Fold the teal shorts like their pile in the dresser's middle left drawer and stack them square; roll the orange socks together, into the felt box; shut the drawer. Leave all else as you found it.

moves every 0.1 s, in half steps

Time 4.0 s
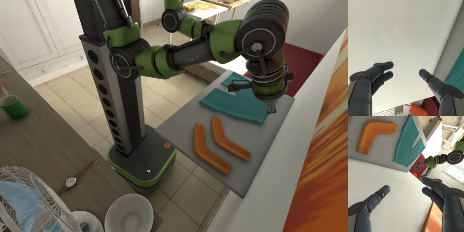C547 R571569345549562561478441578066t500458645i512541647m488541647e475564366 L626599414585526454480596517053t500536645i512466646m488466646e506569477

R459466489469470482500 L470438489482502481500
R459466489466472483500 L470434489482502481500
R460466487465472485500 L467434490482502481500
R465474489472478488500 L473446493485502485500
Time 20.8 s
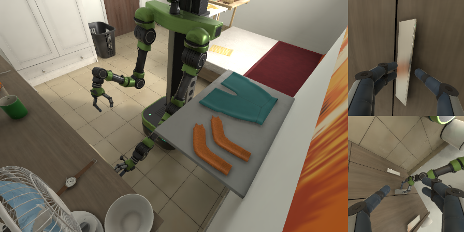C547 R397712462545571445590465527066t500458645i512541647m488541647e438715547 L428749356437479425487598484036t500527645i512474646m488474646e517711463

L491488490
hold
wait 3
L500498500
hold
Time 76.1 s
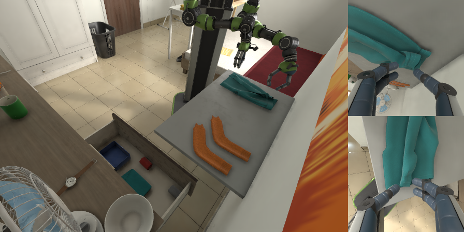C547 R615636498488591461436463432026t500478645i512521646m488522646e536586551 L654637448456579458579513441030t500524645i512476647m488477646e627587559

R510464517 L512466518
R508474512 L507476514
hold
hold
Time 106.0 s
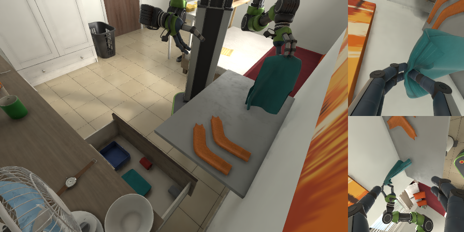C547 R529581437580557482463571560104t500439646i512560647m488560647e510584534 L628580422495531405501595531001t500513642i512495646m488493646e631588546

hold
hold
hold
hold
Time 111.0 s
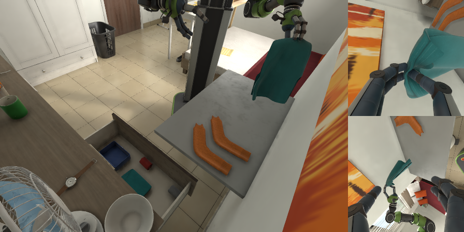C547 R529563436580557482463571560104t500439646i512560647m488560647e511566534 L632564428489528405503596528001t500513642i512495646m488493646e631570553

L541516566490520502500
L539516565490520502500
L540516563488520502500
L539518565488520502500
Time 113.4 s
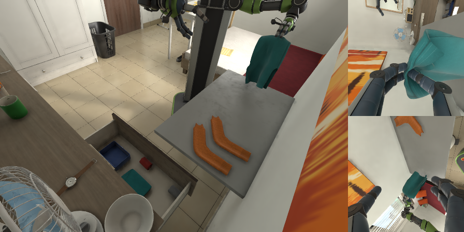C547 R529563437580557482463571560104t500439646i512560647m488560647e510566534 L643581476440520422512598516001t500512642i512495646m488493646e607565569

L484530476510498491500
L480532472510498491500
L478534466513496490500
L476534465513496490500
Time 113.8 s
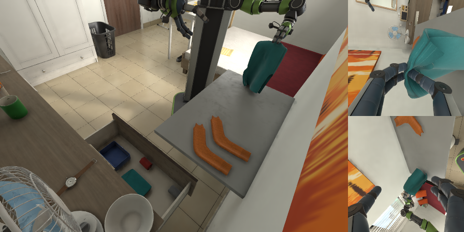C547 R529563437580557482463571560104t500439646i512560647m488560647e510566534 L640587471442528423517596522001t500513642i512495646m488493646e610565572

L477534464513496490500
L477534464513496490500
L477536464513496490500
L477536464513496490500
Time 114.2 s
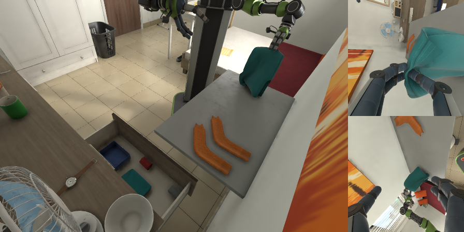C547 R529563437580557482463571560104t500439646i512560647m488560647e510566534 L636593464446537424521593530001t500513642i512495646m488493646e615565574

L477534464513496490500
L475534463513496490500
L475534463513496490500
L477536464515496491500
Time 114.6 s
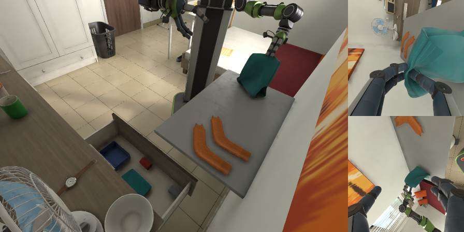C547 R529563437580557482463571560104t500439646i512560647m488560647e510566534 L632599458450545426525589537001t500513642i512495646m488494646e621567572

L477534464516496489500
L477534464516496489500
L475534463513496490500
L475536463513496490500
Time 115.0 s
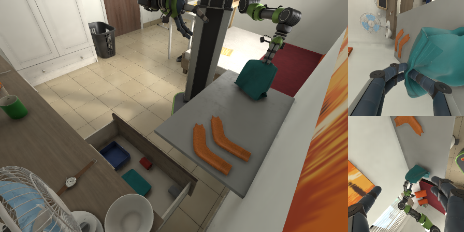C547 R529563437580557482463571560104t500439646i512560647m488560647e510566534 L628605452454554429529584545001t500513642i512495646m488494646e626568567

L475534463513496490500
L475534463513496490500
L477534464513496490500
L478534464513498490500
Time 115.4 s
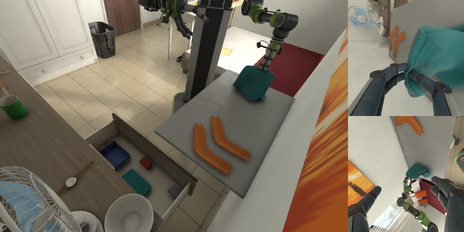C547 R529563437580557482463571560104t500439646i512560647m488560647e510566534 L624612445458561432532579552001t500513643i512495646m488494646e630569560

L484524476509498493500
L490512487
Lt500484493
hold
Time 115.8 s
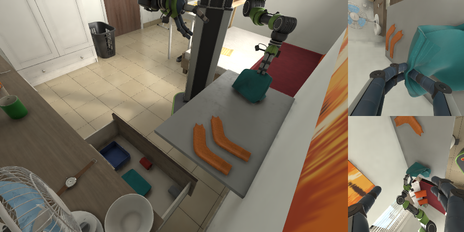C547 R529563436580557482463571560104t500439646i512560647m488560647e510566534 L623614443460564434534577555001t500513643i512495646m488494646e631570556

hold
hold
L493508491505500498500
L485520478509500495500
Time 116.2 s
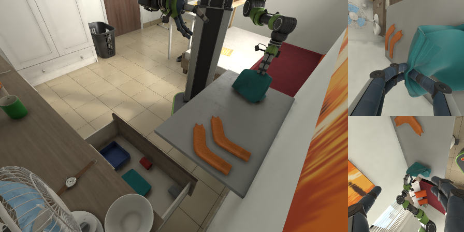C547 R529563437580557482463571560104t500439646i512560647m488560647e510566534 L622615442461565435534576556001t500513643i512495646m488494646e631570555

L479528469512500492500
L478532466513500490500
L478532466515500491500
L478532466515500491500
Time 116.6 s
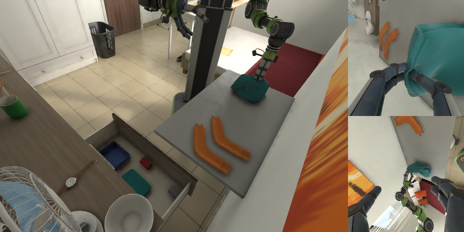C547 R529563436580557482463571560104t500439646i512560647m488560647e510566534 L619620436464572440537570561001t500513643i512495646m488494646e631570547

L478532466514500493500
L478532466514500493500
L478532466513500490500
L478532466513500490500
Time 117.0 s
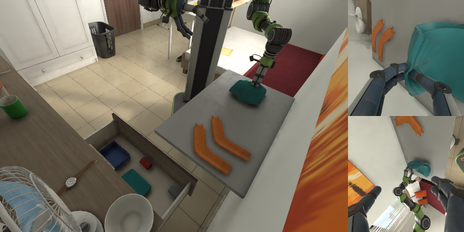C547 R529563437580557482463571560104t500439646i512560647m488560647e511566534 L615626431467577446540563566001t500513643i512495646m488494646e631569537

L476532465513500490500
L478532466515500491500
L476532465514500493500
L478530466514500493500
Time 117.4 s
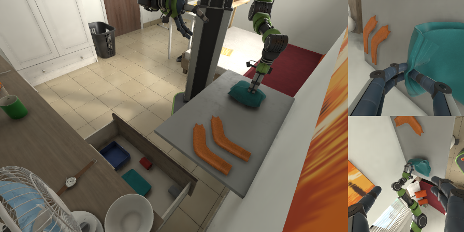C547 R529563437580557482463571560104t500439646i512560647m488560647e510566534 L612632425471583452543556571001t500513643i512495646m488494646e629567526

L479528467512500492500
L480524470512500492500
L480524472512500492500
L480522472509500493500
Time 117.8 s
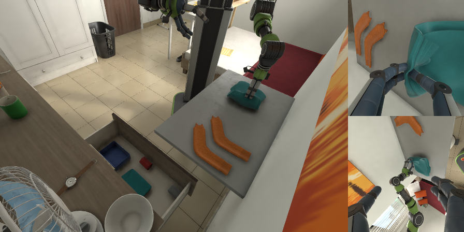C547 R529563437580557482463571560104t500439646i512560647m488560647e511566534 L608636420474587458545549574001t500513643i512495646m488494646e627563516

L480522472509500493500
L482522470509500493500
L482522470511500494500
L482522470511500494500
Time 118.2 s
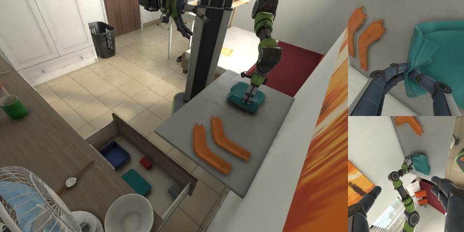C547 R529563437580557482463571560104t500439646i512560647m488560647e511566534 L605641415477590463547543577001t500513643i512495646m488494646e624558505

L482522472511500494500
L482522472509500493500
L483520473509500493500
L485516478509500495500
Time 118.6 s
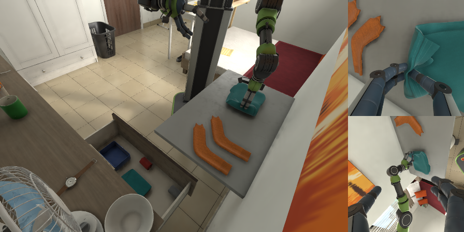C547 R529563437580557482463571560104t500439646i512560647m488560647e511566534 L603644410480593468548538579001t500513643i512495646m488494646e620548491

L490508489506500496500e471390396
Le480422430
hold
hold
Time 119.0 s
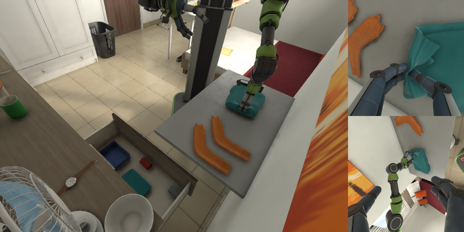C547 R529563436580557482463571560104t500439646i512560647m488560647e511566534 L601646408482594470549535580001t500513643i512495646m488494646e617535478

hold
hold
L502494505t500485493m500514493
Lt500491497i500507496m500506496e502508505
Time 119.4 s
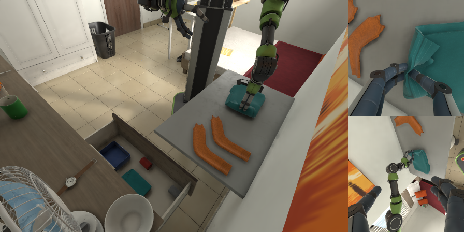C547 R529563437580557482463571560104t500439646i512560647m488560647e511566534 L601646408482594470549535580001t500513643i512495646m488494646e617534478

Lt500502501i500492500m500493500
Lt500509503i500484501m500485501
Lt500511503i500483501m500485501
Lt500510502i500487500m500488500
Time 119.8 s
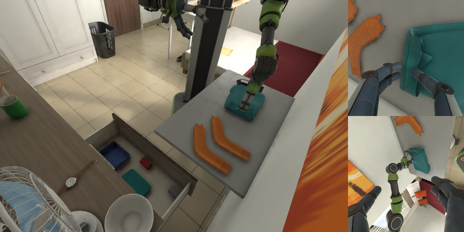C547 R529563437580557482463571560104t500439646i512560647m488560647e511566534 L601646408482594470549535580024t500522645i512481647m488480647e617535479

Lt500504500i500494500m500495500
Li500499500m500499500
Lt500499500
L502494505m500501500e501508507
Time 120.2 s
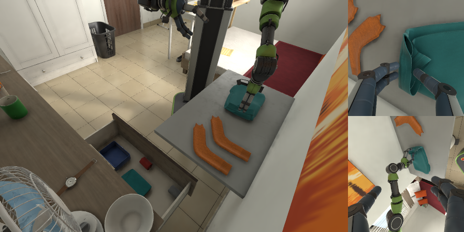C547 R529563437580557482463571560104t500439646i512560647m488560647e511566534 L601646408482594470549535580029t500524645i512478647m488477647e617535479

L502492505e502514512
L502486505e507534529
L503476508e509548543
L504470511e511550546
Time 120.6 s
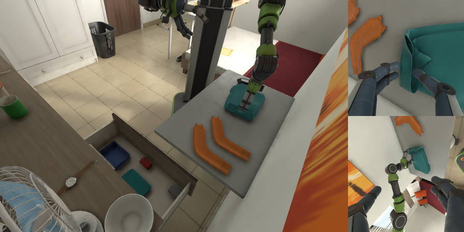C547 R529563437580557482463571560104t500439646i512560647m488560647e511566534 L601644408482594471549535580028t500523646i512478647m488478647e618541483

L504466511
L503466508
L504468511
L515470520500502500500
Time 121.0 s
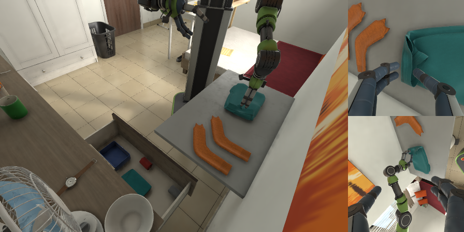C547 R529563437580557482463571560104t500439646i512560647m488560647e511566534 L602639409482594470549535580028t500523646i512478647m488478647e619547490

L525468533497506501500
L534468541
L538468547497506501500
L540468548497506501500
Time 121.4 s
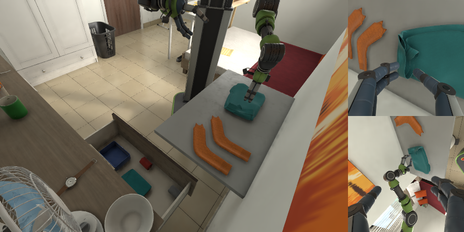C547 R529563437580557482463571560104t500439646i512560647m488560647e511566534 L607634416480593470551536578028t500523646i512478647m488478647e623555501

L540470548497506501500
L538470547497506501500
L538470547499506502500
L539476550499508502500
